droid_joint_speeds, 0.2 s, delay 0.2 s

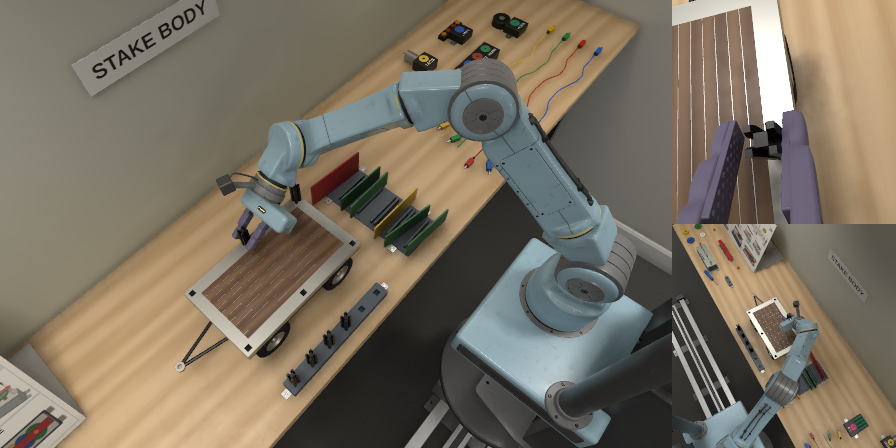R joints -10 40 25 83 36 50 71, 583 404 984, 0 81 -59, 100 -1 0, 26. Torso joints 425. Base. Camera 146 596 1740, 36 -37 -86, -74 -67 -2

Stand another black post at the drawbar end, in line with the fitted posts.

[-0.03, -0.02, -0.05, -0.11, -0.08, 0.11, 0.08, 0.64, 0.000, 0.000, 0.000, 0.00]
